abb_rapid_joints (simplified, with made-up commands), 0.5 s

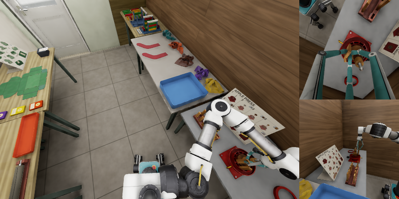R joints 107 26 78 122 77 89 101, 117 -667 212, 0 0 -100, 34 -94 0, 5, tips 0 -13 199, 4 6 197, -4 6 197. Torso joints 293. Base. Camera 116 -13 1047, 52 -1 -85, -3 -100 -1
MoveAbsJ [107.5,25.6,78.1,122.5,77.2,89.3,101.2], v10, fine, tool0;
g_MoveTo 5.4;
Set_thumb [0.0,-13.1,198.6];
Set_index [4.2,5.6,197.4];
Set_middle [-4.3,5.6,197.5];
Set_torso [293.2];
Set_base [0.0,0.0,0.0];

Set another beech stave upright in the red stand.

MoveAbsJ [107.0,28.2,80.4,122.2,79.2,87.3,99.0], v60, fine, tool0;
g_MoveTo 6.0;
Set_thumb [0.0,3.8,192.6];
Set_index [-10.5,-6.4,190.2];
Set_middle [10.5,-6.4,190.3];
